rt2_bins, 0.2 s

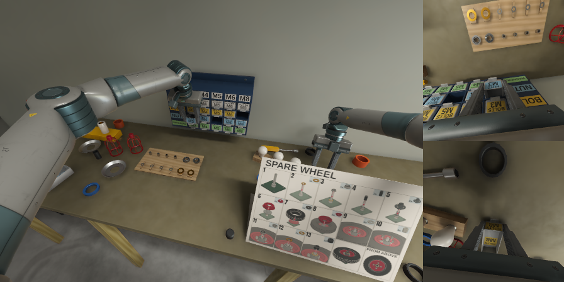R 587 -533 19, -31 14 -94, -42 -91 0, 51. L 824 32 178, 33 -9 -94, 28 96 1, 51. Base. Head -5 40. Camera 142 -9 618, 76 -6 -65, -8 -100 0

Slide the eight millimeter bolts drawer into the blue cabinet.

0 128 128 128 128 128 128 175 128 128 128 128 128 128 124 128 128 128 128 128
